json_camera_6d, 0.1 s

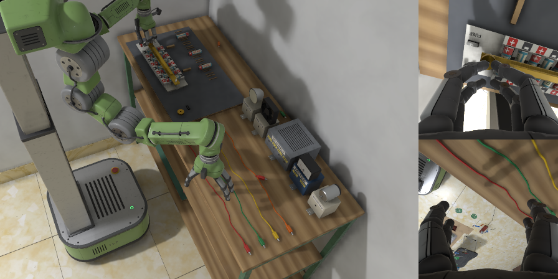R 0 158 1297, 0 69 72, 92 28 -26, 126, tips 18 -74 147, 18 74 147, -18 74 147, -18 -74 147. L -289 -455 1784, -6 60 80, 67 62 -42, 2, tips 19 11 146, 18 -7 145, -18 -11 147, -18 11 146. Base. Camera 1206, 6 -62 -78
{"right": {"position": [0.000, 0.158, 1.297], "rotation": [0.385, -0.666, 0.639, 0.923, 0.280, -0.264], "gripper": 0.126, "thumb": [0.018, -0.074, 0.147], "index": [0.018, 0.074, 0.147], "middle": [-0.018, 0.074, 0.147], "ring": [-0.018, -0.074, 0.147]}, "left": {"position": [-0.289, -0.455, 1.784], "rotation": [0.741, -0.506, 0.441, 0.669, 0.616, -0.416], "gripper": 0.002, "thumb": [0.019, 0.011, 0.146], "index": [0.018, -0.007, 0.145], "middle": [-0.018, -0.011, 0.147], "ring": [-0.018, 0.011, 0.146]}, "base": [0.000, 0.000, 0.000]}

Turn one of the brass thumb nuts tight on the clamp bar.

{"right": {"position": [0.001, 0.157, 1.297], "rotation": [0.384, -0.664, 0.641, 0.923, 0.281, -0.263], "gripper": 0.126, "thumb": [0.018, -0.074, 0.147], "index": [0.018, 0.074, 0.147], "middle": [-0.018, 0.074, 0.147], "ring": [-0.018, -0.074, 0.147]}, "left": {"position": [-0.294, -0.455, 1.796], "rotation": [0.952, -0.196, 0.233, 0.297, 0.762, -0.575], "gripper": 0.009, "thumb": [0.018, 0.009, 0.145], "index": [0.018, -0.016, 0.150], "middle": [-0.018, -0.011, 0.147], "ring": [-0.018, 0.012, 0.147]}, "base": [0.000, 0.000, 0.000]}
